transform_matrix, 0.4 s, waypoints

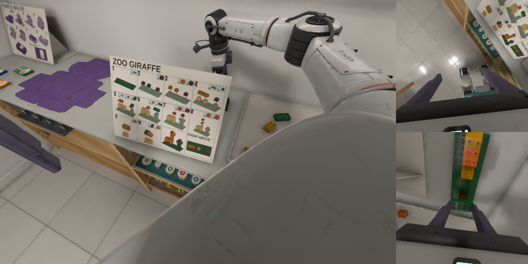R 516 -490 87, -19 -15 -97, 62 -79 1, 62. L 344 140 295, 0 0 -100, 0 -100 0, 128. Base. Head -37 52. Camera 128 -44 500, 50 -38 -78, -60 -80 0
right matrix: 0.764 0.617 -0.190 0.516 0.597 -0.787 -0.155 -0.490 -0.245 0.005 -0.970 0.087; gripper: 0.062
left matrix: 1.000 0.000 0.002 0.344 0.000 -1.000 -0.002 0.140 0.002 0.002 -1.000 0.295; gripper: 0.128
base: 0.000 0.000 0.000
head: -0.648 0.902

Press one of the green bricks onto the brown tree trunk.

right matrix: 0.762 0.617 -0.196 0.516 0.598 -0.787 -0.150 -0.490 -0.247 -0.003 -0.969 0.084; gripper: 0.074
left matrix: 1.000 0.000 -0.001 0.346 0.000 -1.000 -0.001 0.138 -0.001 0.001 -1.000 0.295
head: -0.647 0.901
